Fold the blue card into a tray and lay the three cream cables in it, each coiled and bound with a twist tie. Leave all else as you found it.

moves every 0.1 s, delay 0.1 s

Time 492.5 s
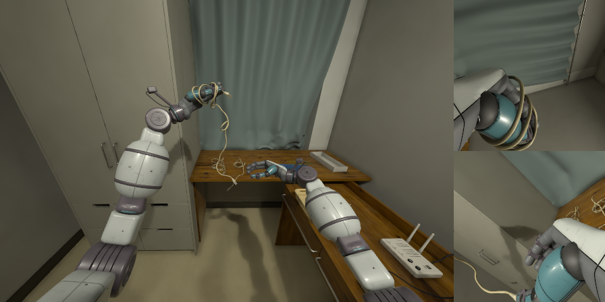C522 R532599417403517483482500598044t521526653i530590655m506590655e603627293 L491501407591459492492500400000t514451654i530441654m505438655e419613315 E500523

R498498500500501497500t501497500i500503500m500503500e507495500
R496496499500502494500t501494500i500506500m500506500
R495494498501503493500
R495496497501502493500t500496500
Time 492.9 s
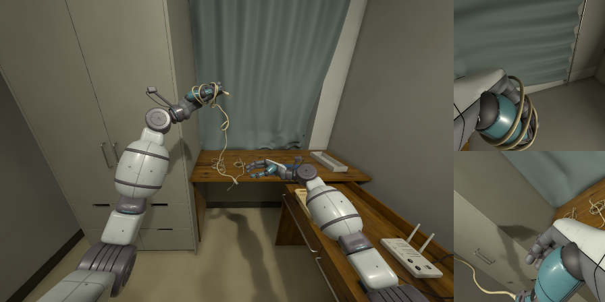C522 R531598417404522484484501599052t522522653i530594655m506594655e605625293 L491501407591459492492500400000t514451654i530441654m505438655e419613315 E500523

R495496498501502493500
R495495499501502493500
R495496499501503493500
R495496498500503492500
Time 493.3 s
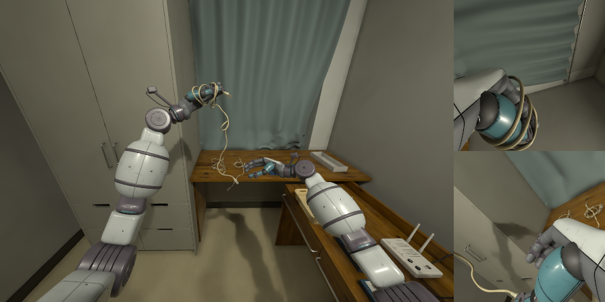C522 R529597417406532488488501599056t521520653i530596655m506596655e608622293 L491501407591459492492500400000t514451654i530441654m505438655e419613315 E500523

R494496497500502492500
R495495498501502493500
R495495499501502493500
R495496499501502493500
